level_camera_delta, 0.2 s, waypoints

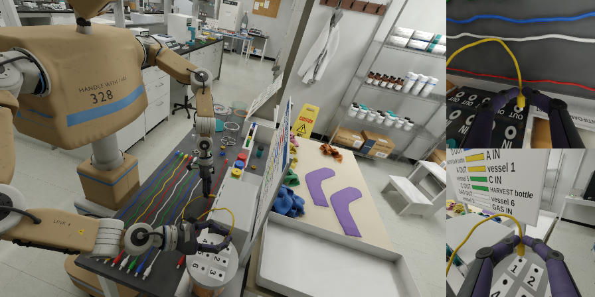R 94 541 346, 94 21 27, 27 -1 -96, 1, tips 0 -8 146, 0 9 147. L 42 695 634, 18 94 -30, 22 26 94, 2, tips 0 10 146, 0 -9 146. Base. Camera 752, 9 57 82, 99 -16 0

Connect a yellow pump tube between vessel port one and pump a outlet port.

R508516502503503497499t500511495i500483492 L501512492499504499498t500495498i500506497 B501500500
